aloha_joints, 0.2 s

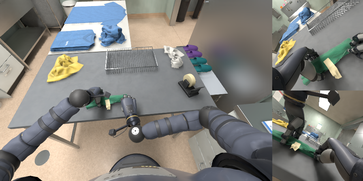R joints 41 21 -101 106 -47 -82 106, 464 35 866, 69 21 -69, 70 4 71, 0, tips 14 40 126, 21 50 125, 4 51 125, -13 47 122, -27 49 109. L joints 23 39 -44 118 18 -78 55, 485 161 860, 0 -7 -100, -100 -1 0, 65, tips 15 -7 125, 21 -87 126, 4 -87 126, -13 -88 122, -28 -90 109. Torso joints 736. Base. Head -6 54. Camera 123 -7 1437, 58 -6 -81, -10 -99 0
[0.398, 0.689, -0.774, 2.068, 0.311, -1.355, 0.953, 0.68, 0.015, -0.007, 0.125, 0.021, -0.087, 0.126, 0.004, -0.087, 0.126, -0.013, -0.088, 0.122, -0.028, -0.090, 0.109, 0.711, 0.373, -1.758, 1.856, -0.828, -1.440, 1.858, 0.00, 0.014, 0.040, 0.126, 0.021, 0.050, 0.125, 0.004, 0.051, 0.125, -0.013, 0.047, 0.122, -0.027, 0.049, 0.109, 0.736, 0.000, 0.000, 0.000, -0.102, 0.948]

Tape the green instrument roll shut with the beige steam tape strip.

[0.394, 0.688, -0.776, 2.061, 0.305, -1.346, 0.953, 0.68, 0.015, -0.006, 0.125, 0.021, -0.087, 0.126, 0.004, -0.087, 0.126, -0.013, -0.088, 0.122, -0.028, -0.090, 0.109, 0.711, 0.373, -1.758, 1.856, -0.828, -1.440, 1.858, 0.00, 0.016, 0.054, 0.121, 0.020, 0.042, 0.123, 0.004, 0.048, 0.124, -0.013, 0.047, 0.122, -0.028, 0.049, 0.109, 0.736, 0.000, 0.000, 0.000, -0.105, 0.947]
